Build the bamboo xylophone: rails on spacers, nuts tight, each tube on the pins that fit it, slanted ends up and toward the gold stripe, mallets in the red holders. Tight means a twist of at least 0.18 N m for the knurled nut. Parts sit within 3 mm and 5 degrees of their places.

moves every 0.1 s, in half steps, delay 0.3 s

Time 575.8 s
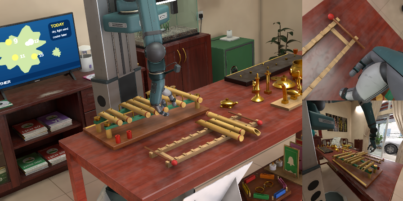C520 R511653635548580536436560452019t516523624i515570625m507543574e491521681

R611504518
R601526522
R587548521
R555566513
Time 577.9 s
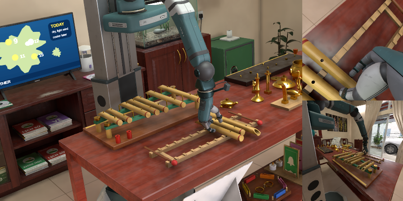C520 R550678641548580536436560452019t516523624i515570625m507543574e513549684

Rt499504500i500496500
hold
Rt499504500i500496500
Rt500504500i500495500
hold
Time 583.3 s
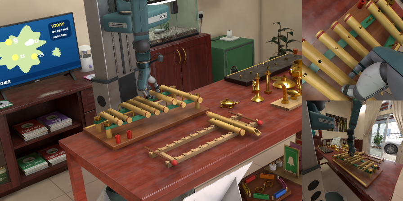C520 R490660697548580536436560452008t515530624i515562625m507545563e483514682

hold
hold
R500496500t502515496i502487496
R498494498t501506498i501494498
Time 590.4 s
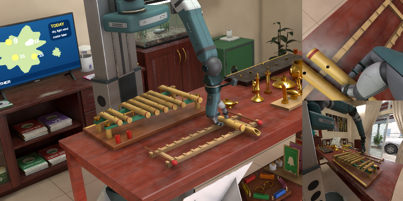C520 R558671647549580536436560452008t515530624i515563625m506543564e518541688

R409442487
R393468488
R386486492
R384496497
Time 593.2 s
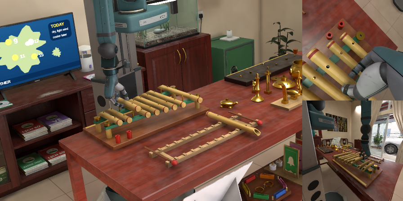C520 R457656672548580537437560452008t515530624i515563625m507544563e451510685

R500512500
R500512502
R500512502
R500512500
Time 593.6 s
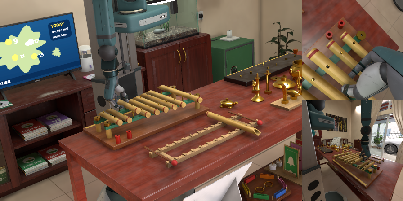C520 R456659672548580537437560452008t515530624i515563625m507544563e451512684

R500510500
hold
R500500500
Rt501518494i503484495m500501500
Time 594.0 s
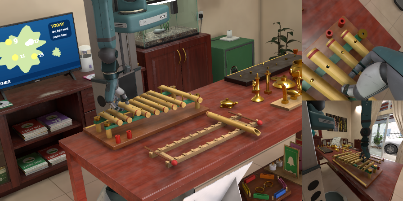C520 R456661672548580537437560452008t515530624i515563625m507544563e451515683

hold
R500498500t500509498i501492498
R500496500t500499500i499499500m500499500
R498492498t500497500i499501500
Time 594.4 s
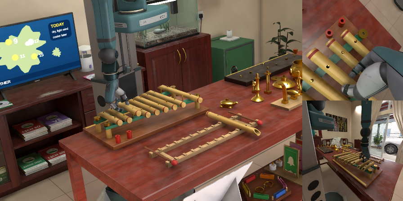C520 R456661672548580537436560452008t515531624i516563625m507545563e451515683

R498490498t500496500i500503500
R498490498t500499500i500501499
R498490500t500498500i500502500
R498490500t500496500i500504500m500499505
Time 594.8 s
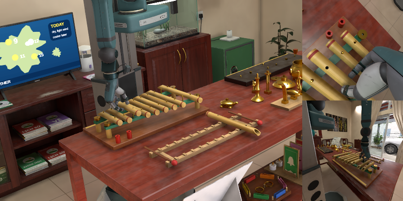C520 R456660672548580536436560452012t515528624i515565625m507544563e451513683

Rm500500506
Ri500503500m500500506
Rm500500506
Rm500500505
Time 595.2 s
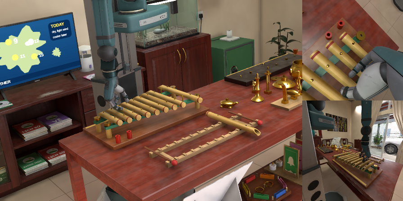C520 R456658672548580536436560452015t515525624i515568625m507543565e451512684

R500496500m500499503
R500486500m500500502
R509478490
R525476477
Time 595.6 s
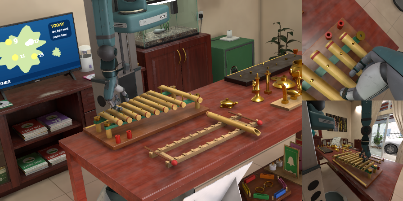C520 R456658672548580537436560452018t515524624i515570625m507543573e451512684

R548480459
R569490446500502500500
R583498441
R593500441
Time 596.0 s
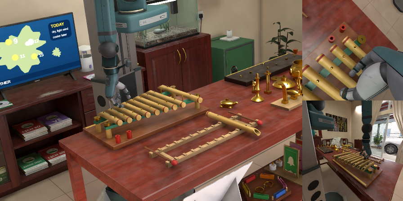C520 R459654669548580536436560452018t515523624i515570625m507543574e453509685

R597500447
R601500454
R602500460
R604500464
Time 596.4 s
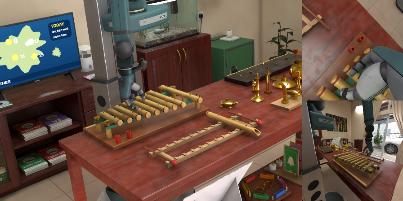C520 R479653655548580536436560452018t515523624i515570625m507543574e470510682

R606500470
R608500476
R607500484
R607498488
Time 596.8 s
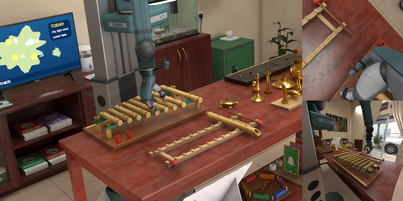C520 R501653648548580536436560452018t515523624i515570625m507543574e485514682

R611500494
R610500498
R610500504
R610500510
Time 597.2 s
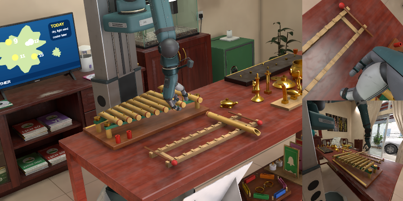C520 R523653646548580536436560452018t515523624i515570625m507543574e499517684

R607500516
R607502520
R601516522
R591540521
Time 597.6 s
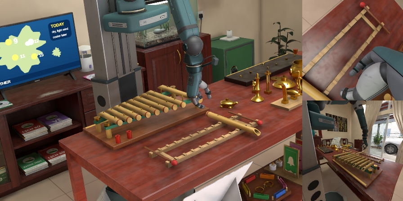C520 R543653647548580536436560452018t515523624i515570625m507543574e508520687

R565560520
R533568510
R510560503
R500544502
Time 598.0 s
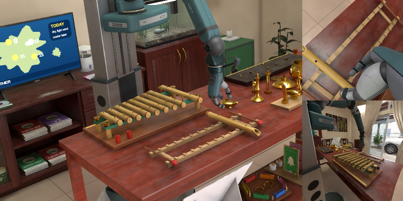C520 R565660652548580536436560452018t515523624i515570625m507543574e522531693

R500524500
hold
hold
hold
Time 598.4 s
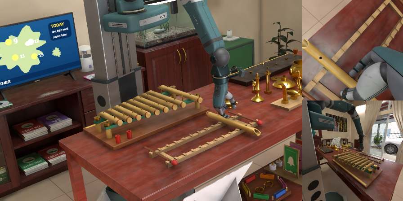C520 R566670653548580536436560452018t515523624i515570625m507543574e523540692

hold
R500510502
R498522502
R498536502
R498542500
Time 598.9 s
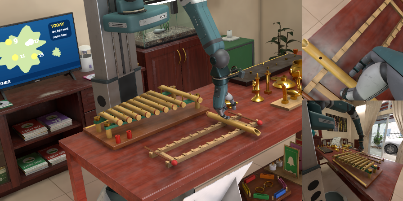C520 R566670652548580536436560452018t515523624i515570625m507543574e523540692

R500538500
R500528500
R500516500
hold
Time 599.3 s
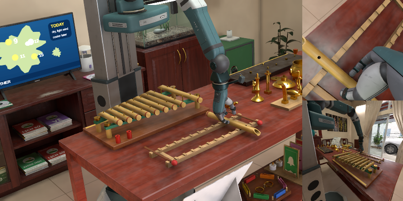C520 R566678653548580536436560452018t515523624i515570625m507543574e524548692

hold
Rt500504500i500496500
hold
Rt500504500i500496500
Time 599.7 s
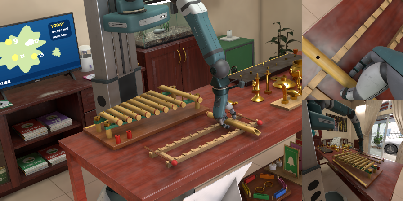C520 R566681653548580536436560452018t515523624i515570625m507543574e524550692

Rt500504500i500496500
Ri500496500
Rt500504500i500495500
Rt500503499i500497499
Rt501510497i502491497m500500498
Rt502516495i503485495m500500497
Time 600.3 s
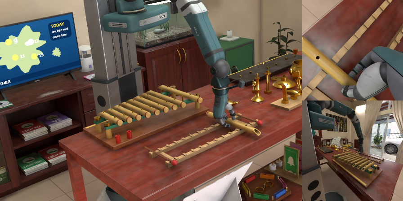C520 R566680653548580536436560452010t515529624i515564626m507543574e524550692

Rt502517495i503484495m500500497
Ri502483494m500500497
Rm500500497
Rt502517495m500500497
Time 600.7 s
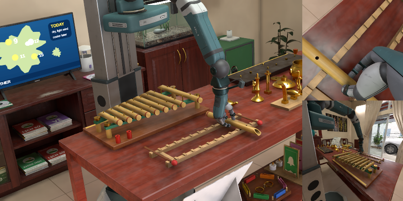C520 R566680653548580536436560452008t515530624i516563625m507543571e524550692

Rm500500497
hold
R500498500i503484495m500500497
R500490500
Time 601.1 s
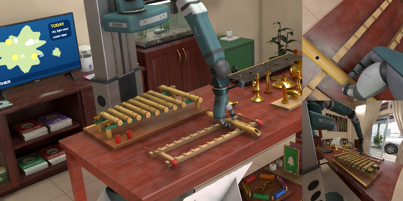C520 R566680653548580536436560452008t515530624i515562625m507544568e524550692

R500476500m500500497
R500452500
R500428500500498500500
R496408506500492500500m500501499
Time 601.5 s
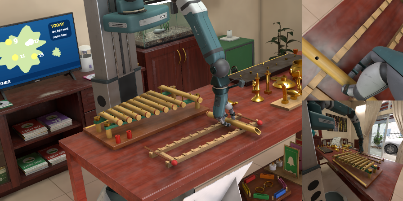C520 R566678653548580536436560452007t515531624i516563625m507544565e524548692

R489398511500484500500
R477414521500466500500
R466440528502452502500
R462470534502444502500
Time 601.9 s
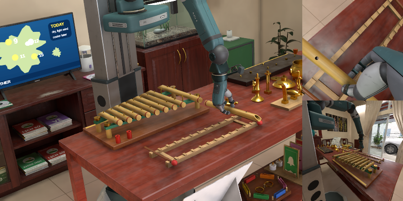C520 R565661654547580538439560448008t515531624i516563625m507544563e522531693

R464490534500442500500
R464500536500440500500
R464500538502440500500
R466500538502442500500
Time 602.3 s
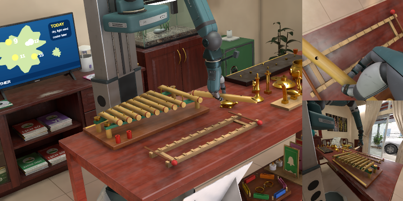C520 R558653660532580551458560432008t515531624i516563625m507545563e520522694

R466500538500442500500
R466500538500442500500
R466498538500442500500
R468500538502442500500
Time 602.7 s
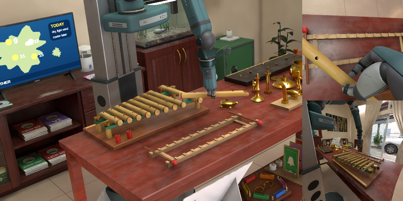C520 R549653669505580560494560420008t515531624i516563625m507545563e518517695

R468500540502442500500
R468500540500442500500
R468500540500442500500
R468500540500442500500
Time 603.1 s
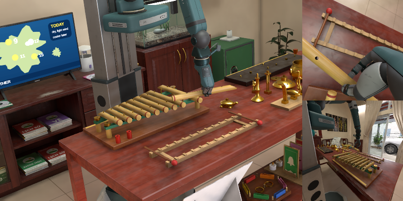C520 R541653677480580557526560425008t515531624i516563625m507545563e517514697

R470500540502442500500
R470500540502442500500
R468500540500442500500
R468498542500442500500
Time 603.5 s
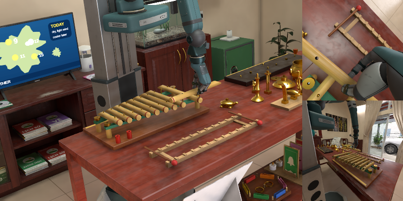C520 R533653685459580544555560441008t515531624i516563625m507545563e518511699

R468498542500442500500
R468500542502442500500
R468500542502442500500
R468500542500442500500
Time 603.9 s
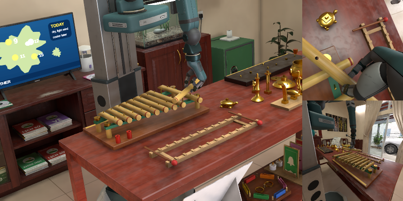C520 R527653691446580526572560465008t515531624i516563625m507545563e518509701

R468500542500442500500
R468500542500442500500
R468500540502442500500
R466500540502442500500
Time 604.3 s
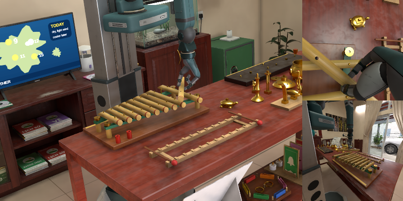C520 R520653699440580502580560497008t515531624i516563625m507545563e520507704

R466500540500444500500
R470500536500450500500
R474502531500460500500
R483510519502474500500
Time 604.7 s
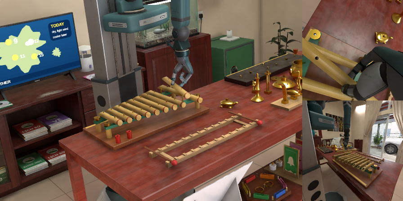C520 R512653707446580475573560533008t515531624i516563625m507545563e522506707

R491516510502486500500
R498514504
hold
R500500500500500500500
